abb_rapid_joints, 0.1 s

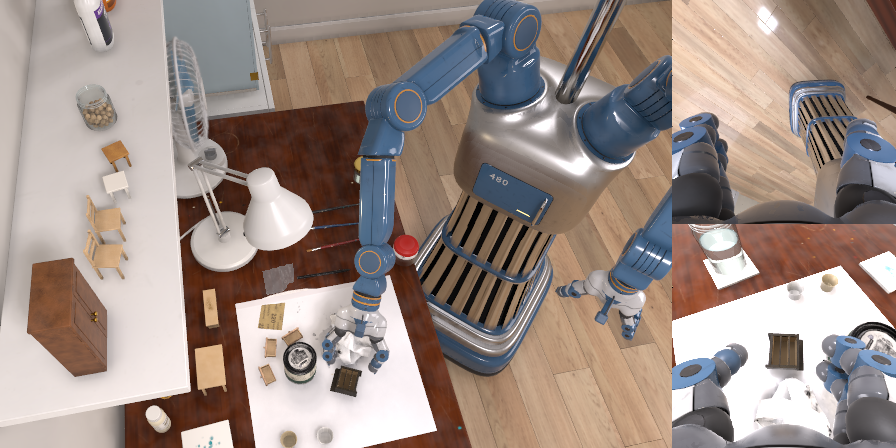R joints 18 84 25 62 49 -11 -13, 728 -101 88, 69 24 -68, 33 -94 0, 68, tips 0 -46 116, 15 44 117, -15 44 117. L joints -5 34 -23 119 -16 25 90, 406 271 211, 0 0 -100, 0 -100 0, 115, tips 0 72 116, 15 -71 117, -15 -71 117. Torso joints 264. Camera 1139 86 1292, -47 -28 -84, -55 83 3
T_ROB_R: MoveAbsJ [18.1,83.7,24.7,61.7,48.7,-10.9,-13.2], vmax, fine, tool0;
T_ROB_R: g_MoveTo 67.6;
T_ROB_R: Set_thumb [0.0,-46.0,115.7];
T_ROB_R: Set_index [15.3,44.2,117.1];
T_ROB_R: Set_middle [-15.2,44.2,117.1];
T_ROB_L: MoveAbsJ [-4.9,33.6,-23.3,119.0,-15.9,25.4,89.8], vmax, fine, tool0;
T_ROB_L: g_MoveTo 114.6;
T_ROB_L: Set_thumb [0.0,72.0,115.6];
T_ROB_L: Set_index [15.2,-70.7,117.3];
T_ROB_L: Set_middle [-15.2,-70.7,117.3];
Set_torso [264.1];

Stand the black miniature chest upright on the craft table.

T_ROB_R: MoveAbsJ [17.6,84.8,23.9,60.0,49.2,-10.1,-13.4], vmax, fine, tool0;
T_ROB_R: g_MoveTo 68.1;
T_ROB_R: Set_thumb [0.0,-46.3,115.7];
T_ROB_R: Set_index [15.3,44.7,116.9];
T_ROB_R: Set_middle [-15.2,44.7,117.0];
